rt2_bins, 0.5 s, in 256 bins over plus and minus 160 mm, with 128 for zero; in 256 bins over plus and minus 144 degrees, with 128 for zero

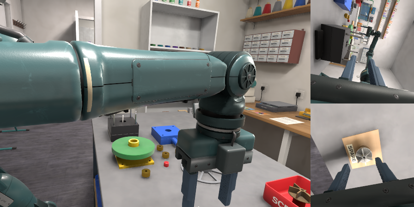R 421 -522 101, 0 0 -100, 99 -15 0, 61. L 479 127 125, -15 -99 1, 1 1 100, 30. Base. Camera 203 -714 323, 48 85 -22, 88 -48 6

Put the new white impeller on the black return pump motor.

0 133 130 102 128 128 128 113 128 128 128 128 128 128 186 128 128 128
